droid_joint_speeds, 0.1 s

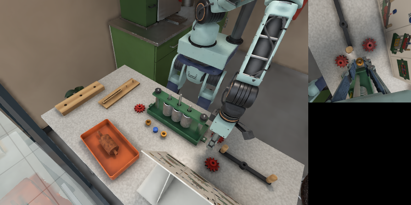R joints -57 50 -29 101 36 38 100, 442 291 67, 1 0 -100, 100 -5 0, 27. Torso joints 437. Base. Camera 857 280 671, -55 -38 -75, -60 80 2

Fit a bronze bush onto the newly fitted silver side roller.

[-0.15, -0.45, -0.24, 0.14, -0.25, 0.29, 0.11, 1.00, -0.001, 0.000, 0.000, 0.00]
